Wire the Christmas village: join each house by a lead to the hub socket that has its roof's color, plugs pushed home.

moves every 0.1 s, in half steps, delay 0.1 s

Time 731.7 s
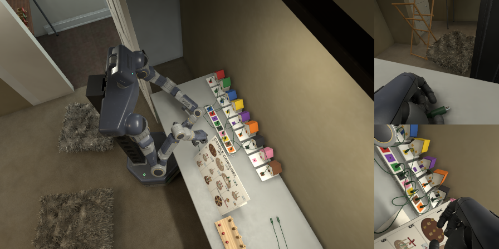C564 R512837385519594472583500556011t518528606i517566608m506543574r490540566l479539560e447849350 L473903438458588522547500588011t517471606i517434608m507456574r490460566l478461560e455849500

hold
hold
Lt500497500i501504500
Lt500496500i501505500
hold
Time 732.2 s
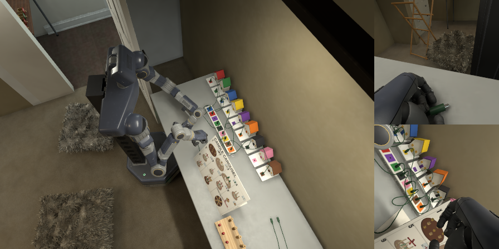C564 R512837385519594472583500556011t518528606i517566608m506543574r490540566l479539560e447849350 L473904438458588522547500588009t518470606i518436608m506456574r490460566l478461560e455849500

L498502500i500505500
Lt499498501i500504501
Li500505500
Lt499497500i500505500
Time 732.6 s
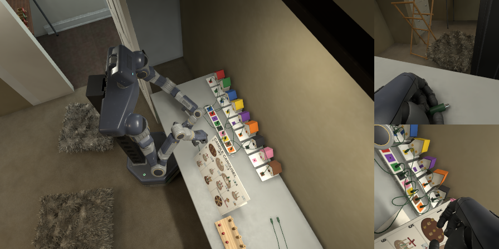C564 R512837385519594472583500556011t518528606i517566608m506543574r490540566l479539560e447849350 L473904438458588522547500588003t518467606i518442608m507456574r490460566l478461560e455849500

L498504502t500500499i500501499
Lt500497498i500503498m500500498r500500498l501500498
Lt501495497i501505496m500500497r500500497
Lm500500497l501499497
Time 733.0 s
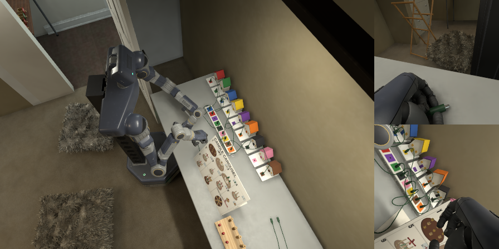C564 R512837385519594472583500556011t518528606i517566608m506543574r490540566l479539560e447849350 L473904438458588522547500588002t518466606i519443607m507456573r490460565l479461559e455849500

Lt500495498i501506498m500500497r500500497
Lt500498499i501503499m500500497r500500497l501500497
Lt500498500m500500497l500500498
Lm500500497r500500497l500500498
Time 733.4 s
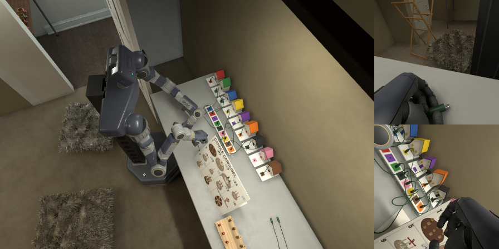C564 R512837385519594472583500556011t518528606i517566608m506543574r490540566l479539560e447849350 L473904438458588522547500588001t518466606i519443607m507456569r490460561l479460555e455849500

L500496500i500503499m500500497r500499498l500499498
L504470502498498498500i500504499m500500497r500499498
L513438507498496494500i500503499l500499499
L530416526493488483500r500499499
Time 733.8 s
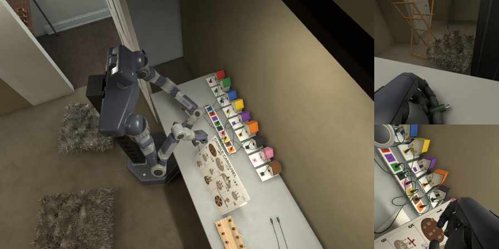C564 R512837385519594472583500556011t518528606i517566608m506543574r490540566l479539560e447849350 L474899438459589521546500589002t518466606i519443608m507456566r490459559l479460553e454849501

L550408546486480471500m500500501
L561414564483476463500t500497498
L565424569485476459500i501504498m500499500
L570434573487474457500t500496498m500499498r500499499l500500499e471500536
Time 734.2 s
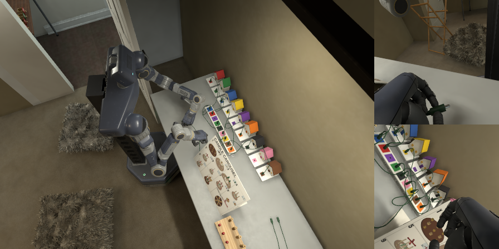C564 R512837385519594472583500556011t518528606i517566608m506543574r490540566l479539560e447849350 L486880448479598506532501595001t518466606i519443608m507456566r490458558l478459553e446850510

L572440575489474457500t501495498i501505497r500499498l500499499e472498532
L572444577491474455500i501506497m500500498l500499498e476498524
L572448575493474454500t501494497i501507496e477498520
R498502500 L572450575494476454500t501495498i501505497r500499499
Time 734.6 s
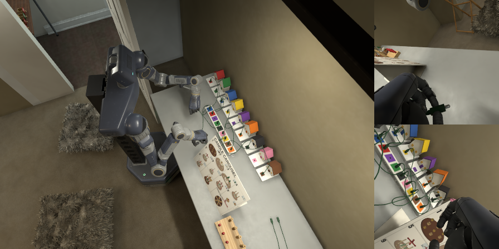C564 R512837385519594472583500556011t518528606i517566608m506543574r490540566l479539560e447849350 L504867464513599496513502599001t518466606i519444608m507455564r490458557l478458551e440850515

L574448577496476454500t500496498m500500499
L576446576499478456500i500504498
L576446574501478458500t500497499i500503499m500500501
L576446574503480458500i500504498m500500501
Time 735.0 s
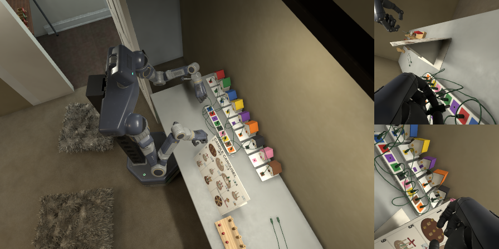C564 R512837385519594472583500556011t518528606i517566608m506543574r490540566l479539560e447849350 L522854480545589499496504600001t518466606i519444608m507455563r490457556l478458551e438849518

L576444574505482460500t501496498i501505497
L576442574507482461500t501497498i501504497
L578442574507482461500t501496498i501505497m500500499
L576444572507486465500t500495498
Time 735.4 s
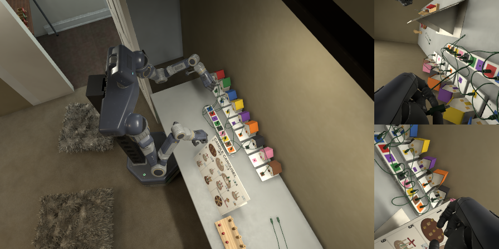C564 R512837385519594472583500556011t518528606i517566608m506543574r490540566l479539560e447849350 L541841497569572510483503599001t518466606i519443608m507455564r490457556l478458551e442846522

L569446567506488469500i501506497e528472530
L552458550504490476500t500494498
L535472535505494484500t501493497i501507497
L515486517t501494497i501506497
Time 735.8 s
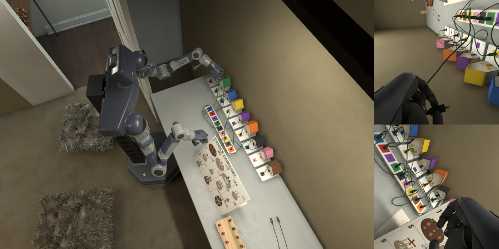C564 R512837385519594472583500556011t518528606i517566608m506543574r490540566l479539560e448849350 L555830510581556518476504597001t517466606i519444608m507455563r490457556l478458551e447842526

L502496504t501497499i501504499
Lm500500501r500501501l501500501
L498502498500498498500m500500502l501501502
L498502498r500501502
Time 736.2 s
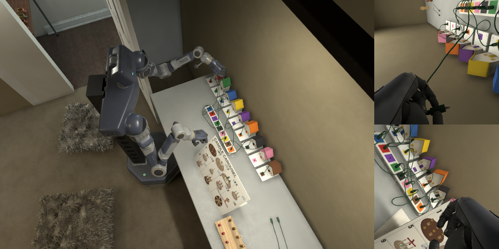C564 R512837385519594472583500556011t518528606i517566608m506543574r490540566l479539560e448849350 L557828512582554519475503597002t518466606i519444609m507455563r490457556l478458551e447841526

L498502498500500500500m500501502
hold
B500500499
B503496493
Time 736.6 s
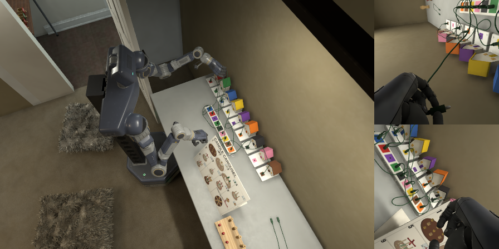C564 R512837385519594472583500556011t518528606i517566608m506543574r490540566l479539560e448849350 L557829512582554519475503597001t518466606i519444609m507456565r490458558l479459553e447841526

B508489481
B513481468
R503506490502500502500 B517474455
B521467445
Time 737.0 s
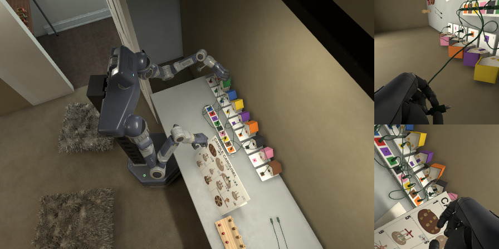C564 R513837373517594470587500550011t518528606i517566608m506543574r490540566l479539560e445849339 L566829496583554513482504598001t518466606i519444609m507456565r490458558l479459553e461841515

B524462436
B526459431
B527457427
B528456426
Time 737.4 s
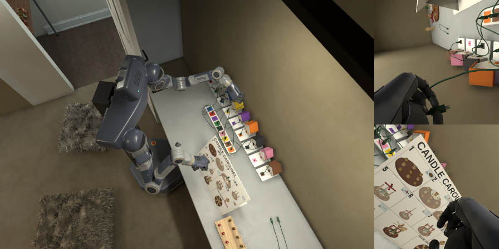C564 R510837335511594468595500531011t518528606i517566608m506543574r490540566l479539560e437849315 L587829445584554497502503600001t518466606i519444609m507456565r490458558l479459553e488841484

B527457427
B525459431
B523463438
B520469447
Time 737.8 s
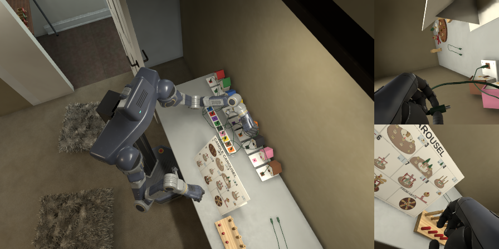C564 R498837295503594467599500510011t518528606i517566608m506543574r490540566l479539560e423849293 L598829386581554479523503597001t518466606i519444609m507456565r490458558l479459553e508841447

B516476458
B511483470
B506491484
hold
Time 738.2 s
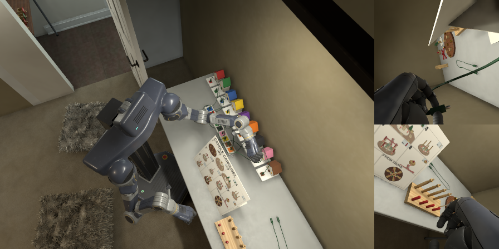C564 R488838275500594467600500499011t518528606i517566608m506543574r490540566l479539560e415849284 L597829354578554470534503594001t518466606i519444609m507456565r490458558l479459553e515842429

hold
hold
hold
hold
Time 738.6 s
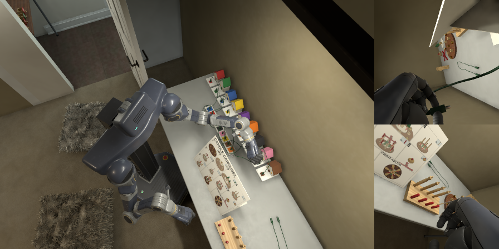C564 R488837277500594466600500499011t518528606i517566608m506543574r490540566l479539560e416849284 L597829355578554469534504594001t518466606i519444609m507456565r490458558l479459553e515841429

hold
hold
hold
hold
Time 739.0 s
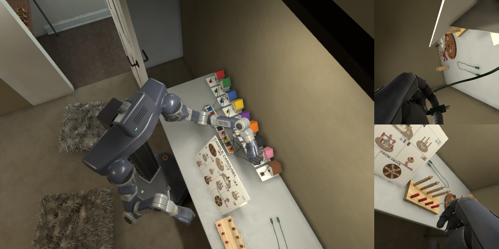C564 R488837276500594466600500498011t518528606i517566608m506543574r490540566l479539560e416849284 L597829354578554469535503594001t518466606i519444609m507456565r490458558l479459553e515841429

hold
hold
hold
L508520525500500502500
L518542553500500506500
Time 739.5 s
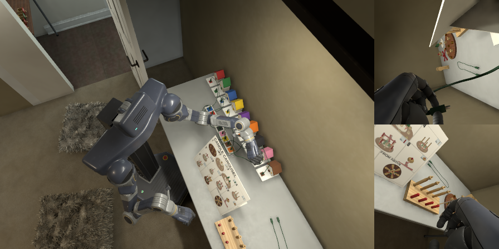C564 R488837276500594466600500498011t518528606i517566608m506543574r490540566l479539560e416849284 L598829355578554469535503594001t518466606i519444609m507456565r490458558l479459553e514842430

L527568570500500506500
L530588574500500504500
L527606564
L522614548502500498500
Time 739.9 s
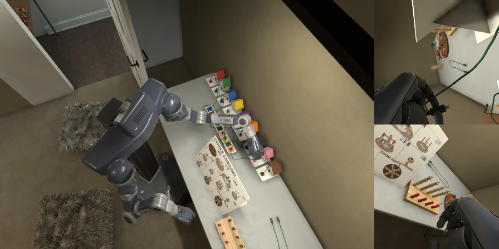C564 R488837276500594466600500498011t518528606i517566608m506543574r490540566l479539560e416849284 L604845370576557469534504594001t518466606i519444609m507456565r490458558l479459553e509845431

L514618527502498496500
L507614512500498494500
L502590504t500495498i500505497
L498560500t500496499i500504498e494504496
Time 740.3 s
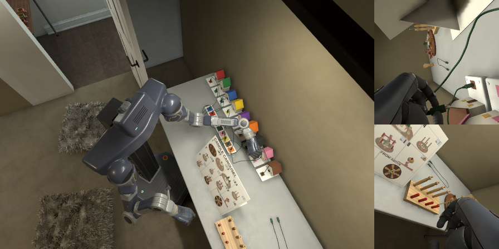C564 R488837276500594466600500498011t518528606i517566608m506543574r490540566l479539560e416849284 L607870375578555470534504594001t518466606i519444609m507456565r490458558l479459553e504849428

L498530500500498498500e498500502
hold
hold
hold
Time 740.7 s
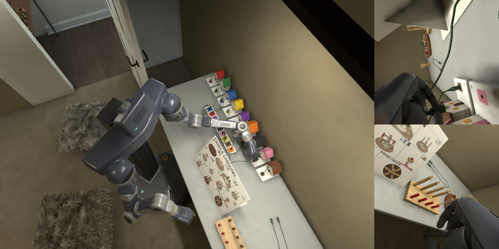C564 R488837276500594466600500498011t518528606i517566608m506543574r490540566l479539560e415849284 L607876375578554470533503594001t517466607i518444609m507456565r490458558l479459553e503849428

hold
hold
L498498500
hold
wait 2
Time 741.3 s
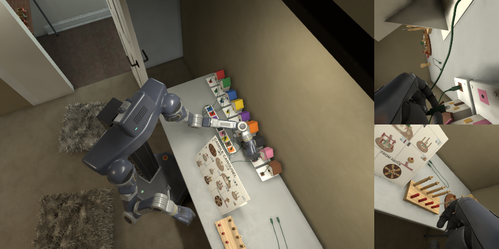C564 R488837276500594466600500498011t518528606i517566608m506543574r490540566l479539560e416849284 L607875375578555470533503594001t517466607i518444609m507456565r490458558l479459553e503849428

L500524498
L500546498502502500500
L500560498
L500560498
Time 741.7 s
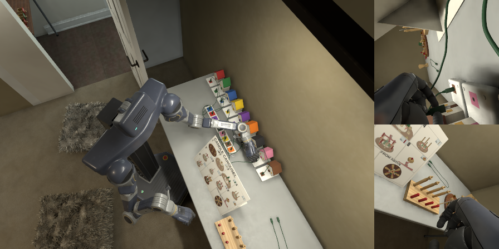C564 R488837276500594466600500498011t518528606i517566608m506543574r490540566l479539560e416849284 L608884374578555470534503594001t517466607i518444609m507456565r490458558l479459553e504849427

L500550498
L498532500
L498516500
L498506500
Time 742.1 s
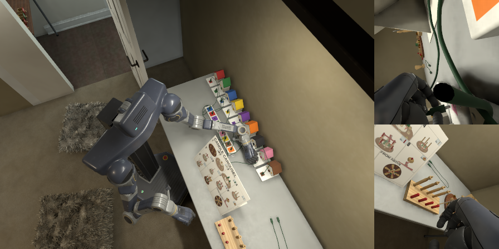C564 R488837276500594466600500498011t518528606i517566608m506543574r490540566l479539560e416849284 L608891374578555470534503594001t517466607i518444609m507456565r490458558l479459553e505849425

hold
hold
L500502500
L500504500
L500506500
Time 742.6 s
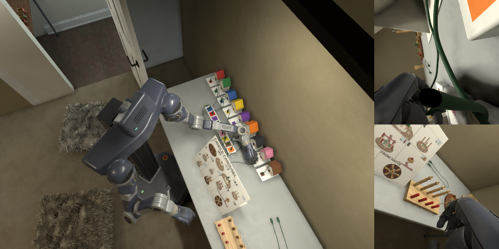C564 R488837276500594466600500498011t518528606i517566608m506543574r490540566l479539560e416849284 L608892374578555470534502594001t517466607i518444609m507456565r490458558l479459553e505849425

L500508500
L498508502
L498506502
L498506502t501496498i501505498
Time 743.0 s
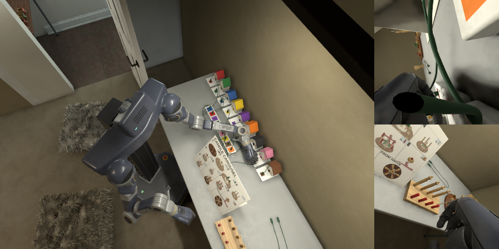C564 R488837276500594466600500498011t518528606i517566608m506543574r490540566l479539560e416849284 L608893374578555470534503594001t517466607i518444609m507456565r490458558l479459553e505849425

Lt501495497i501506497
Lt501494497m500499499r499500499l500500499
Li501507496m500499498r499499498l500499499
L498504500500500502500t502493497i502508496
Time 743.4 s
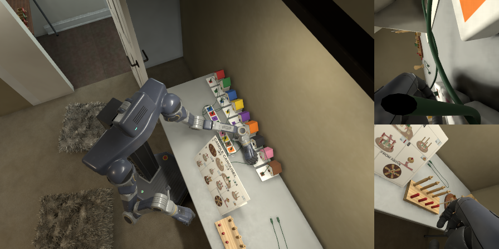C564 R488837276500594466600500498011t518528606i517566608m506543574r490540566l479539560e415849284 L608893374578555470534503594001t517466606i518444608m507455564r490458557l478459552e505849425

L498504502501500512500t502492497l500499499
L498504504500500524500m500500499
L496504504500500530500
L496504504502502528500
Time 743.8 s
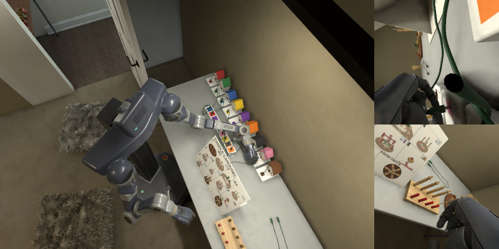C564 R488837276500594466600500498011t518528606i517566608m506543574r490540566l479539560e415849284 L607893375570566470533507594001t517465606i520444609m507455563r489457556l478458551e510846426

L496506504502502524500
L496506504501502516500
L496506502501500508500
L496504502500500504500
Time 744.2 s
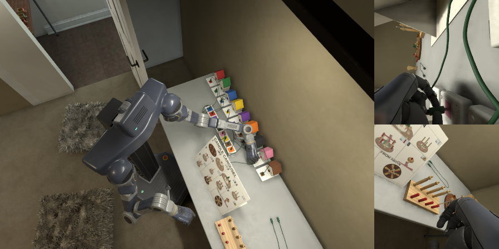C564 R488837276500594466600500498011t518528606i517566608m506543574r490540566l479539560e415849284 L607893375561574470533510594001t517465607i520444609m507455563r489457556l478458551e514843426

hold
hold
L496506502t502490495i501511493
Lt503481488i503519486m500500502r500500501l501501501
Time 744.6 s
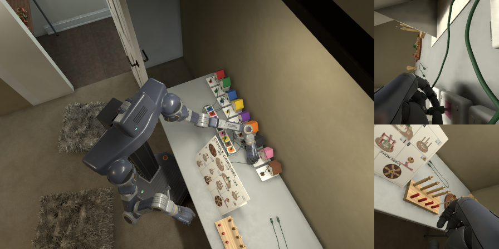C564 R488837276500594466600500498011t518528606i517566608m506543574r490540566l479539560e415849284 L607893375560574470533511594001t517465607i519444609m507455563r489457556l478458551e514843426

L494506500t505473480i506526478m500500501
L496506500t506472479i507527477
L496510502498502500500i507527476m500500499r500500499l500500499
L496514502496502502500
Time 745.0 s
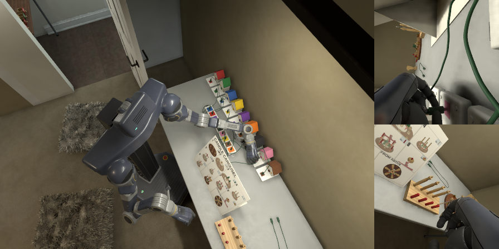C564 R488837276500594466600500498011t518528606i517566608m506543574r490540566l479539560e416849284 L607894375560574470534511594000t517464606i518443609m507455564r490457557l478459552e514843426

hold
hold
L494520498498500502500
L492528499496500502500
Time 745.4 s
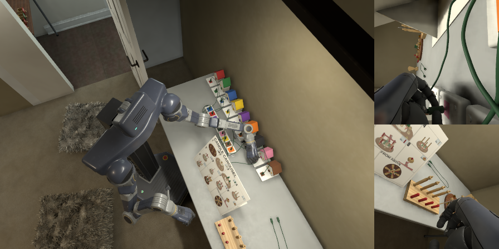C564 R488837276500594466600500498011t518528606i517566608m506543574r490540566l479539560e416849284 L607894375560574468533513593000t516464606i518443609m507455563r490457556l478459551e515842425

L492530499496500502500
L492530499498500504500
L492532501498500504500
L494526500
